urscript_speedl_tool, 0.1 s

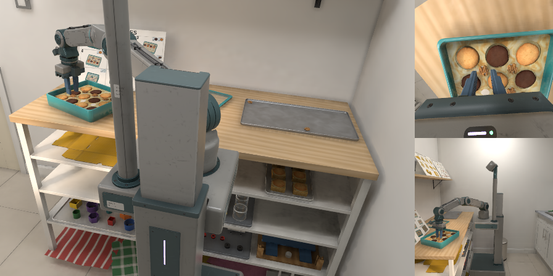R -548 563 1318, -6 100 4, 51 0 86, 27. Base. Camera 630, 3 50 86, 100 -6 0

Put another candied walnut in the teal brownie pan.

speedl(in_tool([-0.146, 0.066, -0.140, -0.01, 0.02, 0.08]), a=5)
rq_move(169)
set_base([0.000, 0.000, 0.00])
